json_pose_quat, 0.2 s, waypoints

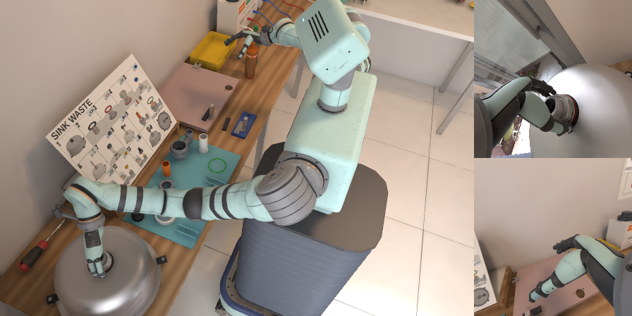R 422 -404 1057, 52 63 -58, 77 -64 0, 81, tips 13 -10 103, 18 89 104, 3 90 105. L 464 424 896, 1 -1 -100, 64 -77 1, 61, tips 13 -2 105, 20 -76 105, 5 -76 105. Base. Camera 30 681 1839, 19 -61 -77, -93 -37 6
{"right": {"position": [0.422, -0.404, 1.057], "rotation": [0.196, -0.804, -0.376, -0.417], "gripper": 0.081, "thumb": [0.013, -0.010, 0.103], "index": [0.018, 0.089, 0.104], "middle": [0.003, 0.090, 0.105]}, "left": {"position": [0.464, 0.424, 0.896], "rotation": [0.004, 0.939, 0.343, 0.004], "gripper": 0.061, "thumb": [0.013, -0.002, 0.105], "index": [0.020, -0.076, 0.105], "middle": [0.005, -0.076, 0.105]}, "base": [0.000, 0.000, 0.000]}

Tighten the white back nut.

{"right": {"rotation": [0.196, -0.804, -0.377, -0.417]}, "left": {"position": [0.465, 0.422, 0.897], "rotation": [0.000, 0.910, 0.415, -0.001]}}
